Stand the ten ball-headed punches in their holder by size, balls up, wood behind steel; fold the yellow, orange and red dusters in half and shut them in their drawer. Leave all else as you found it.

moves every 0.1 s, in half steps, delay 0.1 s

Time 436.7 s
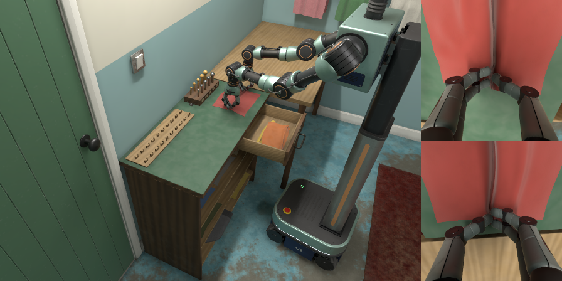C541 R554751662496600502411496545000t500493642i512506644m488506644e626672628 L531751616497600509589507456000t500508643i512491645m488491645e588681554

R504444496m500495498e501458499 L503444497e497454500
R504450496i500494498m500494498e499454501 L503450497t500492496e496452501
R504456499t500507497e496450504 L501456499e493450501
R503458500e496450504 L501458499e493452501
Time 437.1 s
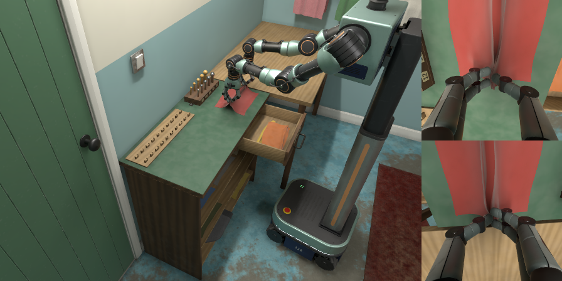C541 R554741661496600502411496545000t500494643i512505645m488506644e627665627 L531741616497600509589507456000t500508643i512491645m488492645e589673554

R503456500t500508497e496450504 L501456499i500509497e493452501
R503458497m500494498e496448504 L501458499e493452501
R503466497i500493497e493444507 L503468497m500508497e490450501
Rt500508496m500493497e493462507 L503486497t500491496e490468501
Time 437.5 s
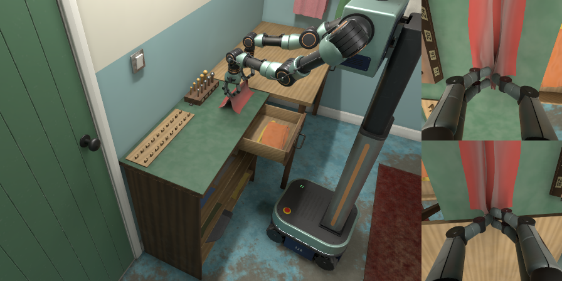C541 R554733662496600502411496545000t500494643i512505645m488505645e627656628 L530732616497600509589507456000t500508643i512491646m488492645e588664554

Rt500509496 Le493486501
L501498499
hold
Rm500493497
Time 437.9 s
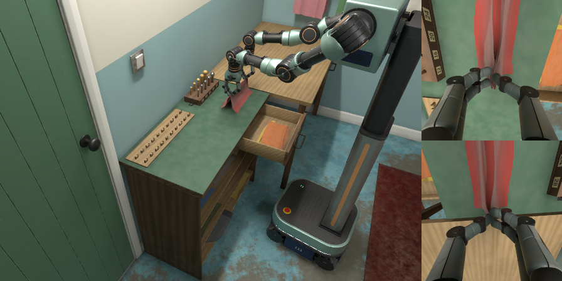C541 R554731661496600502411496545000t500494643i512505645m488505645e626651628 L530731616497600509590507456000t500509643i512492646m488492645e588660554

hold
hold
hold
hold
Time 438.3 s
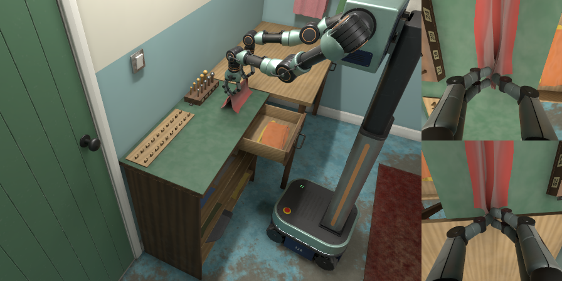C541 R554731661496600501411496545000t500494643i512505645m488505645e626651628 L531731616497600509589507456000t500509643i512492646m488492645e588661554

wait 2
B495499504
B483496514
B467491526
B454487535
B449486539
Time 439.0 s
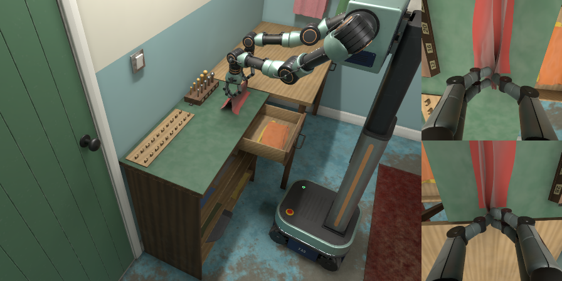C541 R554732656497600501409497542000t500494643i512505645m488505645e629652624 L532732610497600509591506459000t500509643i512492646m488492645e594661549

B454488536
B466491527
B483495514
hold
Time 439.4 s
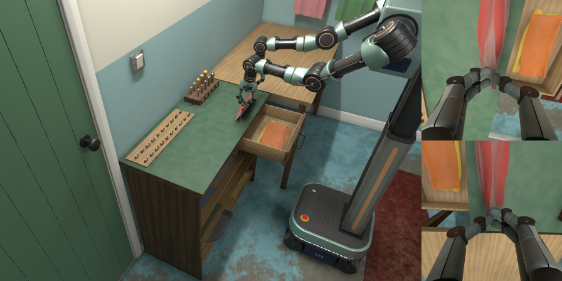C541 R566729636495600501405495532000t500494643i512505645m488505645e640651614 L549729589495599509595508468000t500509643i512492646m488492645e612661536

hold
hold
hold
hold
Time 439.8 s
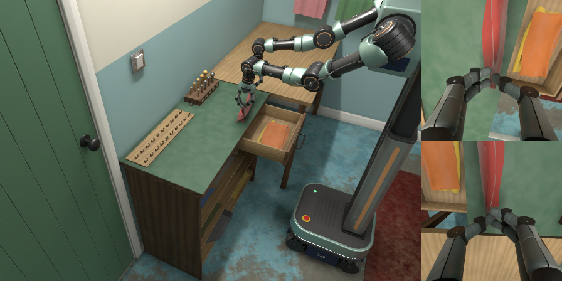C541 R562732638497600501405497532000t500494643i512505645m488505645e640651615 L546732589496600508595506469000t500509643i512492646m488492645e612660536

hold
hold
hold
hold
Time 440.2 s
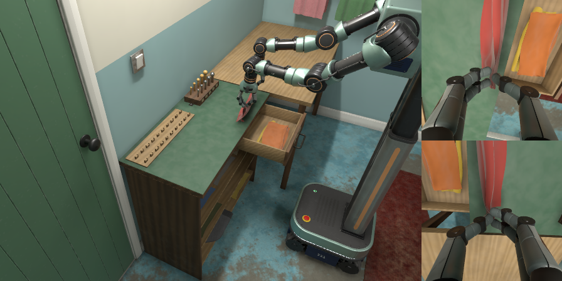C541 R564731636496600501405496532000t500494643i512505645m488505645e640651614 L548730588495600509595507469000t500509643i512492646m488492645e613661535

hold
hold
hold
hold
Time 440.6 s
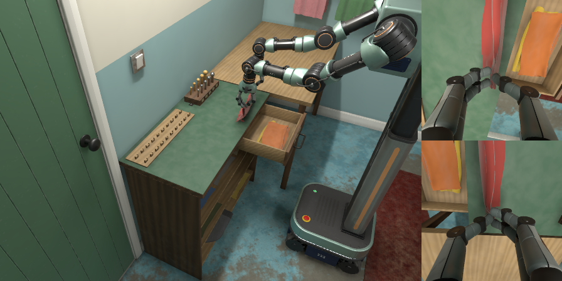C541 R564731637496600501405496532000t500494643i512505645m488505645e640651614 L547731589495600509595507469000t500509643i512492646m488492645e613661535

hold
hold
hold
hold
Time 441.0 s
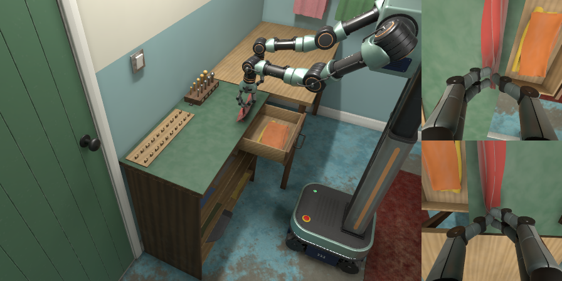C541 R564731637496600501405496532000t500494643i512505645m488505645e640651614 L547731589495600509595507469000t500509643i512492646m488492645e613661535

R510496496499500501500 L506498494513500496500
R513496493496502501500 L508498491524502493500
R518498490496502501500 L511498489523502494500
R520496489496502504500 L514496489516502496500
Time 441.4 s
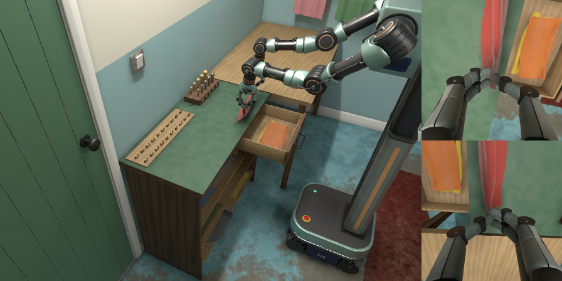C541 R565731636496600500405496532000t500494643i512505645m488505645e642653614 L548731588498599516595507469000t500509643i512492646m488492645e614663532

R528498486494504503500 L518498487511504497500
R531498486494506503500 L523498486511504497500
R530498484494506503500 L523500486510504496500
R531500483493504504500 L521500484510506496500
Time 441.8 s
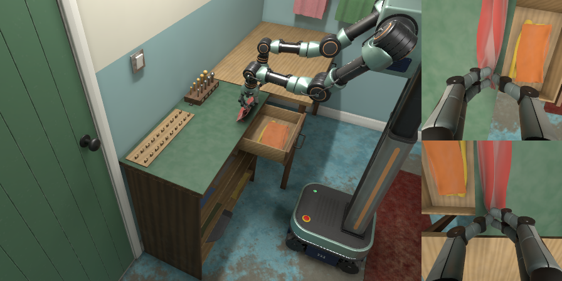C541 R569731634493600496406495535000t500494643i512505645m488505645e648661610 L551731586501597526594508468000t500509643i512492646m488492645e618668528

R530500481493504504500 L521500484508506497500
R531502483493504504500 L521500484508504497500m500508497
R530502484493506504500 L523502486507504499500
R531504486493506504500 L523504486507506499500
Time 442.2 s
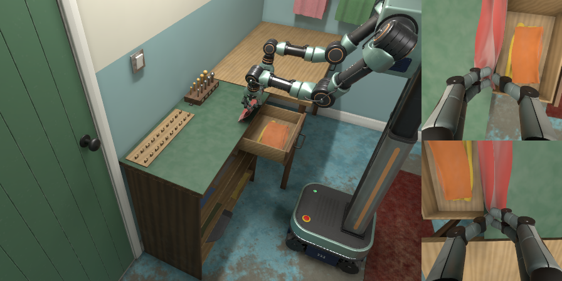C541 R575731630490599492408494538000t500494643i512505645m488505645e655668607 L555731583504595532593507465000t500509643i512492646m488492645e621672523

R531504483492506506500 L523504486506506497500
R530504484492504506500 L521504484506504497500
R530506484492504506500 L521506484504504499500
R530506484492504506500 L523508486504504499500
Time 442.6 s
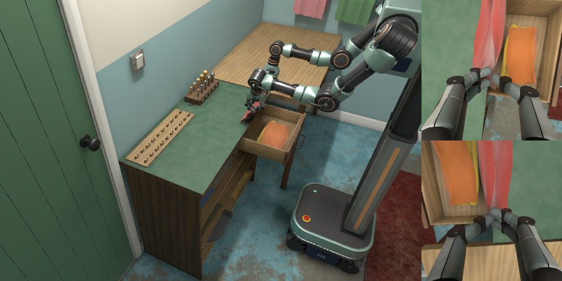C541 R580732627486598487409493542000t500494643i512505645m488505645e663673604 L559732581507593535592507462000t500509643i512492646m488492646e624675520

R527506484490504504500 L520506489504504499500
R523504489490504504500 L515504490504504499500
R517504491493504504500 L511502491
R513502493496502504500 L510502493501502499500
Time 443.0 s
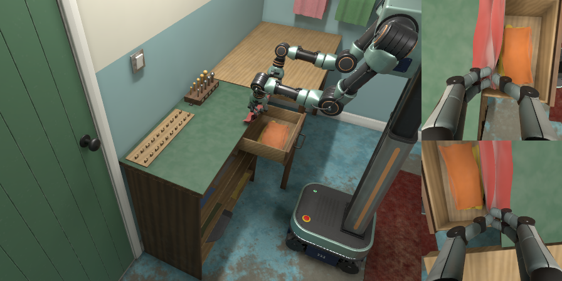C541 R585734624482597481411492545000t500494643i512505645m488505645e669676603 L563734578509592538591508460000t500509643i512492646m488492646e627677517

hold
hold
hold
hold
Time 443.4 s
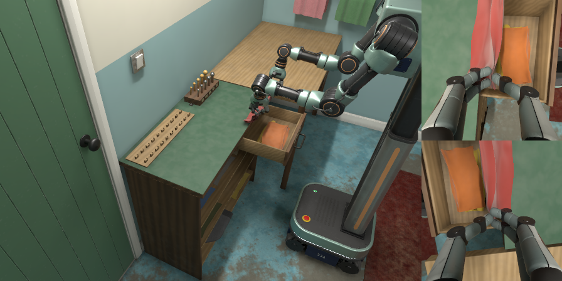C541 R587734623480596479412491546000t500494643i512505645m488505645e672677603 L564734577510592539591507459000t500509643i512492646m488492646e628677516

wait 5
R508502497499502501500 L508502497503500500500
R516504493 L516504493504500501500
R525510489499500504500 L524510487506498503500
R528514486500500506500 L530514484506498503500
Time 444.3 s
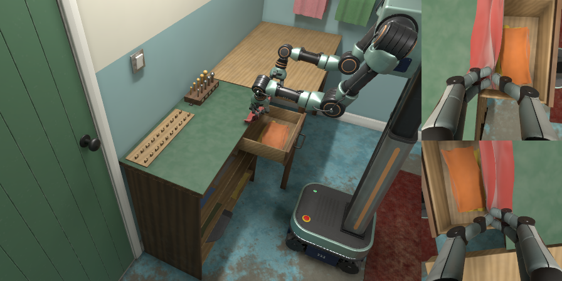C541 R588735622480596479412492547000t500494643i512505645m488505645e673678602 L565735577510591540591508459000t500509643i512492646m488492646e630678515

R535522484500502506500 L535522484506498503500
R535528481501502504500 L537528483
R535536481501500504500 L537536483503498503500
R532540484 L532540484
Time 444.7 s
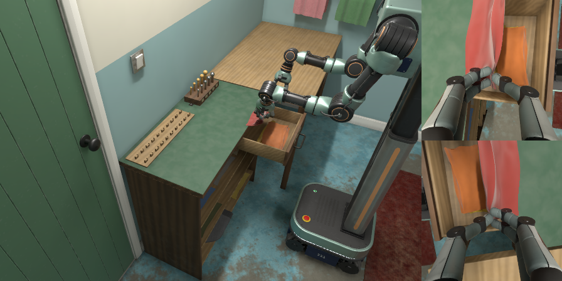C541 R594739619476595479413488548000t500494643i512505645m488505645e681681598 L571739574508590543591511460000t500509643i512492646m488492646e637681511

R527542487501500501500 L527544487
R524546490 L523546489499500501500
R518550490 L520548491497500503500
R516550493503500500500i500493497 L517550494
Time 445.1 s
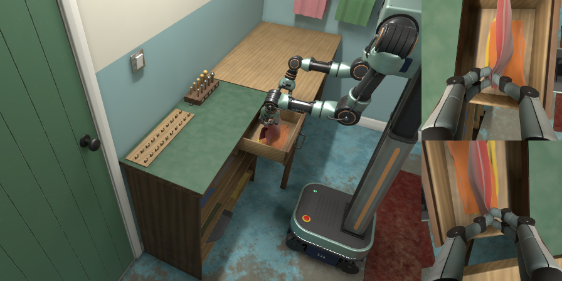C541 R600748616475595480413487547000t500494643i512505645m488505645e686682595 L577748571506590543591512461000t500509643i512492646m488492646e642682508

R516550493 L516550493497500500500
R516550493501500496500 L514550491496500499500
R516550493500500494500 L514550491494502497500
R514548491500498494500 L514548494494504497500
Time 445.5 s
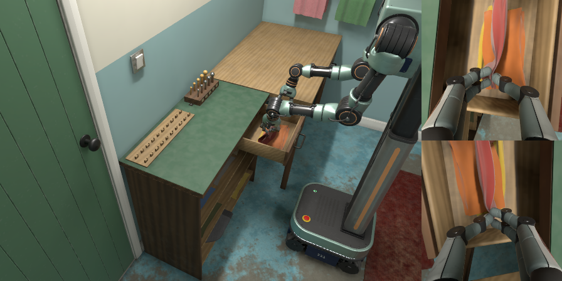C541 R603759615476595481413488547000t500494643i512505645m488505645e687682595 L580759569506591541591512461000t500509643i512492646m488492646e643682508

R514540494501498493500 L513540496494502497500
R514532494501498493500 L514534494494502497500
R511524494 L513524496494502497500
R508518494501500496500 L510516496494502500500
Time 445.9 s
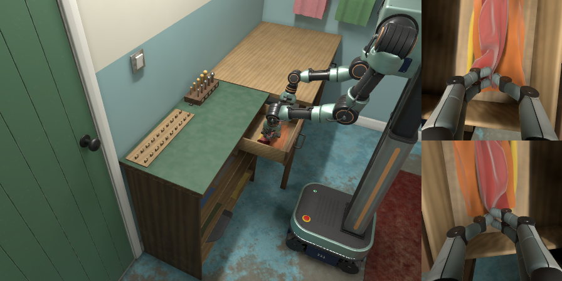C541 R605768614481596481412492546000t500494643i512505645m488505645e685682597 L582768568509592537591508459000t500509643i512492646m488492646e640682509

hold
R503500497
L501498499
hold
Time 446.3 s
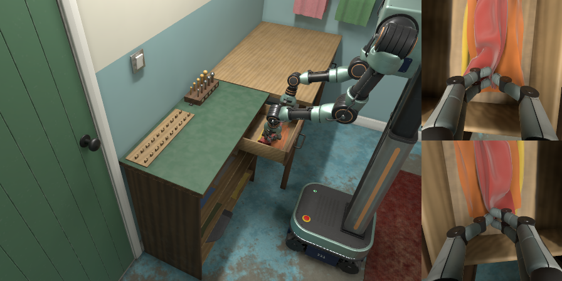C541 R606771613483597481411493546000t500494643i512505645m488505645e684682597 L583771568509593535590507458000t500509643i512492646m488492646e640681510

hold
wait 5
R500492500 L501492499501500499500
R500484500497500500500 L500484500
R500474500 L500474500503500497500
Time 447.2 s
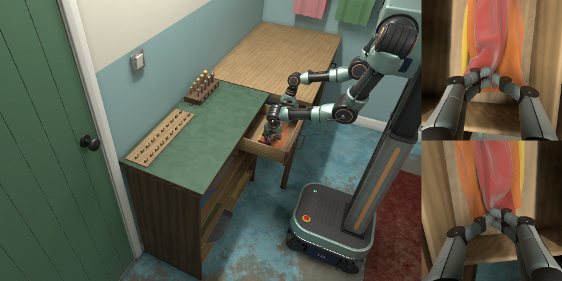C541 R606770613483597482411493546000t500494643i512505645m488505645e684682597 L584770568510593535590506458000t500509643i512492646m488492646e640681510

R501468501497498500500 L499466501
R499458501496498501500 L497458500501500496500
R496452501 L494452503
R493446504497500500500 L492448503503502497500
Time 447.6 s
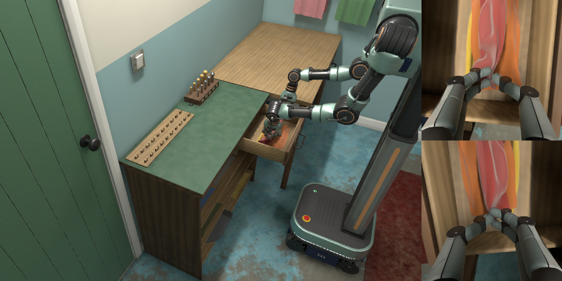C541 R606764614483596479411494546000t500494643i512505645m488505645e685682596 L583764568512592536591505458000t500509643i512492646m488492646e641682509

R492446503497500500500 L493446504
R490446504496500501500 L492448503503500500500
R489448506 L489446506504498501500
R486450509500502503500 L486452506
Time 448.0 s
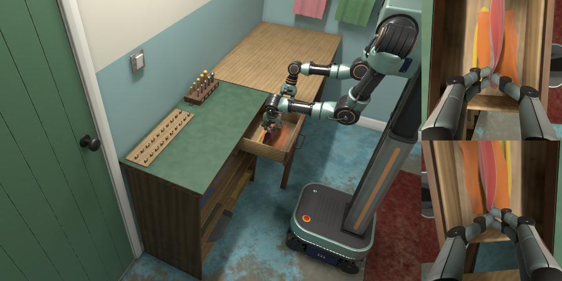C541 R604753614482596477411495546000t500494643i512505645m488505645e686682596 L581753569513592538590505457000t500509643i512492646m488492646e642682509

R480456509501502504500 L482456510501498501500
R475462511501502504500 L473460513503498503500
R468466516503502506500 L468466516503498506500
R462474519503502508500 L461474517504496507500
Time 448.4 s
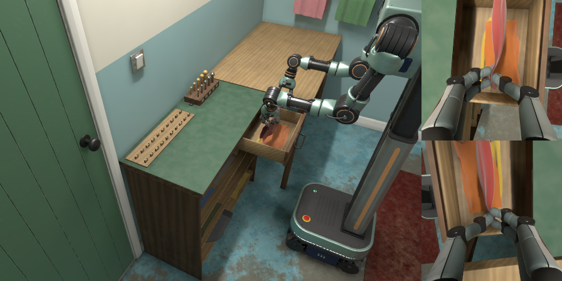C541 R600744616480595478412492547000t500494643i512505645m488505645e684682597 L577745571511591540591507459000t500509643i512492646m488492646e640681510

R458480520504502510500 L459482521504496510500
R458492520506504511500 L458490520506496511500
R459498519507504510500 L461498520506496511500
R463506517507504510500 L463504517504494510500
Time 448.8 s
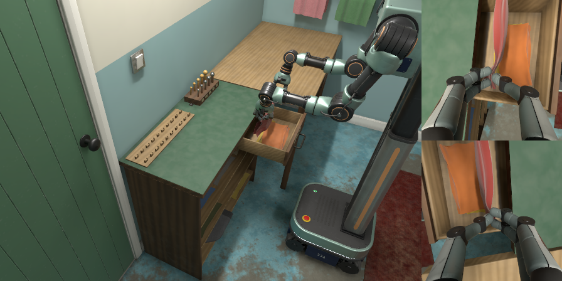C541 R591741621474595481413485548000t500494643i512505645m488505645e679680599 L569741575505590543591514461000t500509643i512492646m488492646e636680512

R469508514507502510500 L469508514501494510500
R477508511506502508500 L477508511501496510500m500508496
R486506509 L486508509501498507500
R493502504503502503500 L493502504
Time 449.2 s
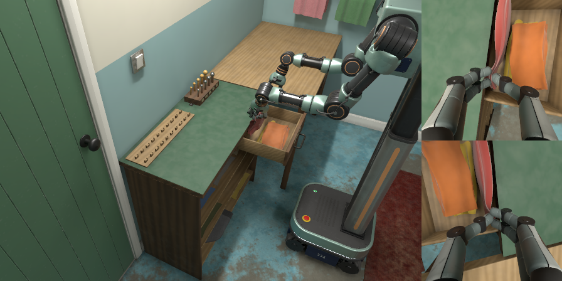C541 R584743624468594486415478549000t500494643i512505645m488505645e676679601 L561743579497590545591520465000t500509643i512492646m488492646e632679514

Lm500508497
L500498497
hold
hold
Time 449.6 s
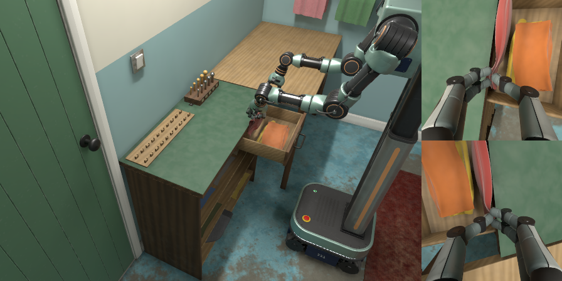C541 R583743625467593487416477549000t500494643i512505645m488505645e675679601 L560743579496589545591522465000t500509643i512492646m488492646e632679514

Lt500490496i500509496
hold
hold
Lm500509496
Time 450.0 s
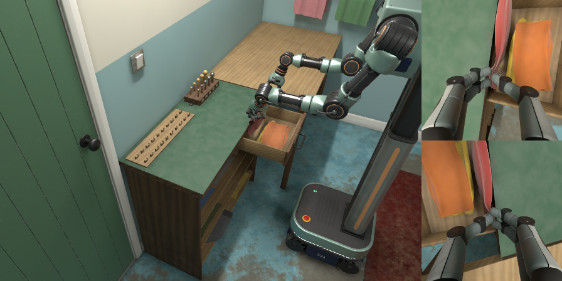C541 R583743625466593487416477549000t500494643i512505645m488505645e675679601 L560743579496589545591522465000t500508644i512492646m488492646e632679514

hold
hold
R503500500
R503504500 L503502500
R503510500 L503510500
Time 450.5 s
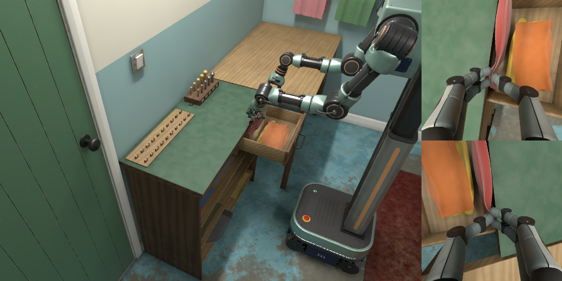C541 R583743625466593487416477549000t500494643i512505645m488505645e675679601 L560743579496589545591522465000t500508644i512492646m488492646e632679514

R503516497 L504518499
R503522497 L504522496
R507528496 L508526494499500501500
R514530494501500499500 L514530494
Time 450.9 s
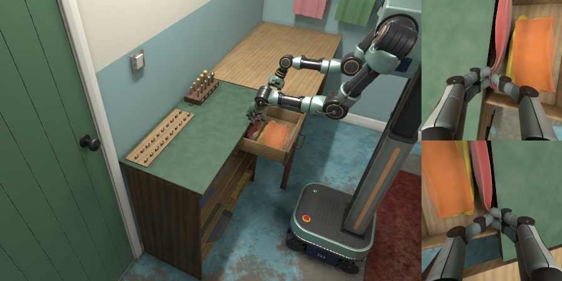C541 R583747625467593487416477549000t500494643i512505645m488505645e675679601 L561747579496589545591522465000t500508644i512492646m488492646e631679514

R521530490500500497500 L521530493499500499500
R524526487499498496500 L525526489497502497500
R528522486499498496500 L528522486496502496500
R531520486499498493500 L531520486496502496500
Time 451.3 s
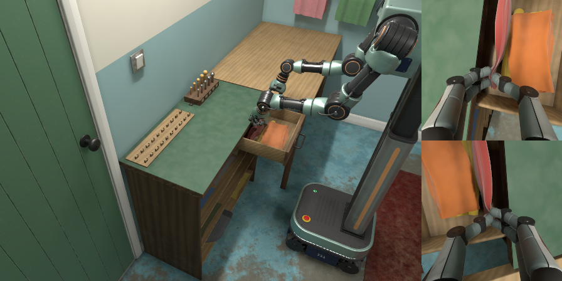C541 R587754623469594486415479549000t500494643i512505645m488505645e677680601 L565754577497590543591520464000t500508644i512492646m488492646e633679513

R532518484499498493500 L532518484497502494500
R532518484497498492500 L532518484496504493500
R531520486497498492500 L530520484496504493500
R528522486497498492500 L528522486496504493500
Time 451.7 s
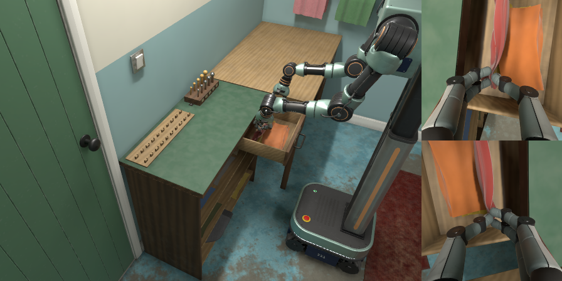C541 R594758620474595484414484548000t500494643i512505645m488505645e680680599 L571758574502591540591515462000t500508644i512492646m488492646e636680512

R528524486497498492500 L527524487494504494500
R528524486497498492500 L527524487493504493500
R528524486497498492500 L530524487494502492500
R528524489497498492500 L527522487496502493500
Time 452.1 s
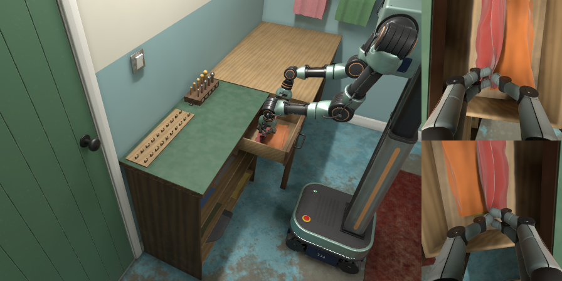C541 R599763617480596482412490547000t500494643i512505645m488505645e681681599 L576763571507593537591509459000t500508644i512492646m488492646e637680512

R527522487499498493500 L528524486494504494500
R527524487499498493500 L527524487496504496500
R523522489500498494500 L524522490496502496500
R518518493500498494500 L520518491496500496500
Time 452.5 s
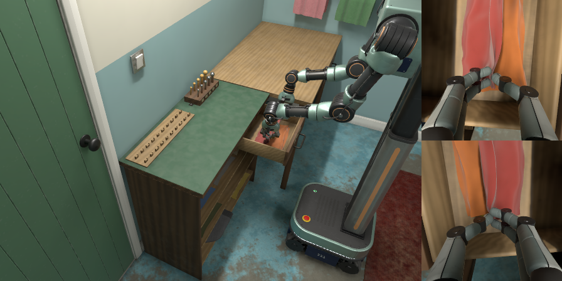C541 R605769614486597480411496546000t500494643i512505645m488505645e681681598 L582768569512593533590504457000t500508644i512492646m488492646e637681512

R516512493 L514512494
R510506496500500497500 L511508494499502499500
R507504496
hold
